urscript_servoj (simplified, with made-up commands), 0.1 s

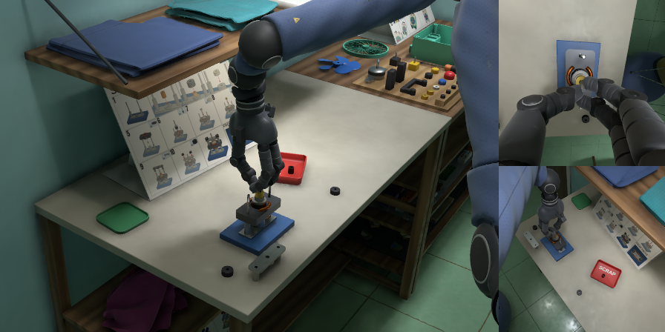R joints 0 135 -4 116 -70 42 -22, 498 -600 144, -11 2 -99, -78 62 10, 0, tips 0 -8 175, 15 10 178, -15 2 175. Torso joints 371. Base. Camera 592 629 904, -5 -86 -50, -100 4 3
servoj([0.0076, 2.3537, -0.0719, 2.0294, -1.2212, 0.7267, -0.3912])
rq_move(255)
set_thumb([0.000, -0.008, 0.175])
set_index([0.015, 0.010, 0.178])
set_middle([-0.015, 0.002, 0.175])
set_torso([0.371])
set_base([0.000, 0.000, 0.0000])

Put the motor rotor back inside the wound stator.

servoj([0.0160, 2.3399, -0.0782, 2.0435, -1.2119, 0.7045, -0.3866])
set_thumb([0.000, 0.004, 0.170])
set_index([0.015, -0.008, 0.170])
set_middle([-0.015, -0.005, 0.172])
set_base([0.000, 0.000, -0.0001])
